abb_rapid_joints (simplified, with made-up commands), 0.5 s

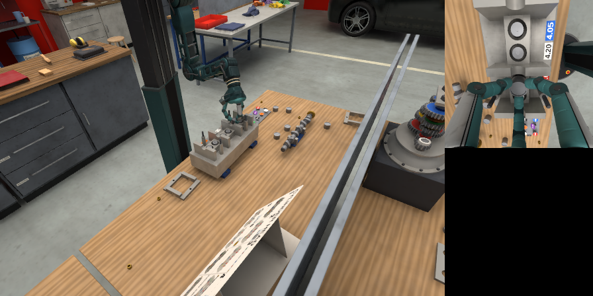R joints 26 -3 120 -20 -77 -158, 364 -190 161, 0 -9 -100, -63 77 -7, 27, tips 0 -22 152, 18 10 151, -20 12 152. Torso joints 831. Base. Camera 628 -1115 799, -26 72 -65, 95 30 -6
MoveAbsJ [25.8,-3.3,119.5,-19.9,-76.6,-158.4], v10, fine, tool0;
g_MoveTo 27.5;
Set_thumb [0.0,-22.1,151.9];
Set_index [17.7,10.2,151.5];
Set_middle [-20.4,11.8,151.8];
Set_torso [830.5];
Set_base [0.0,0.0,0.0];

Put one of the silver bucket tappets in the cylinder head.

MoveAbsJ [25.9,-3.8,118.0,-20.0,-74.7,-157.8], v20, fine, tool0;
g_MoveTo 12.7;
Set_thumb [0.0,-12.9,148.1];
Set_index [7.7,4.2,147.5];
Set_middle [-9.4,1.8,145.8];
